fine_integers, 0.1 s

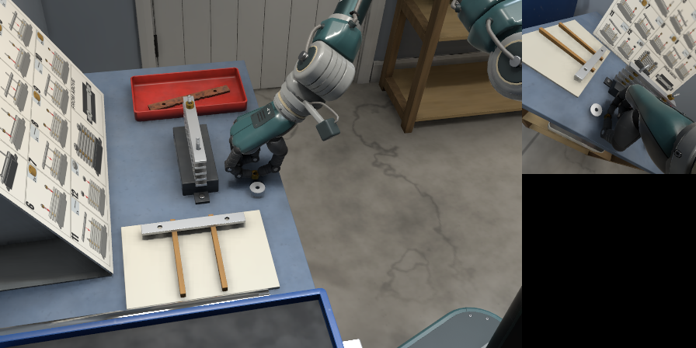R 380 -394 9, 0 0 -100, 92 -39 0, 2, tips 18 34 106, 18 57 108, 6 44 65, -10 41 58, -21 40 53. Camera 825 211 782, -42 -56 -72, -82 57 5
38045,-39437,898,26156,17370,-8,184,1812,3378,10618,1845,5727,10817,649,4397,6496,-956,4080,5783,-2109,4006,5255

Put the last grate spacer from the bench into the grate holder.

37999,-39347,4740,26139,17385,-4,0,1852,3976,10309,1974,5039,10455,649,4497,6296,-959,4165,5624,-2064,4028,5222
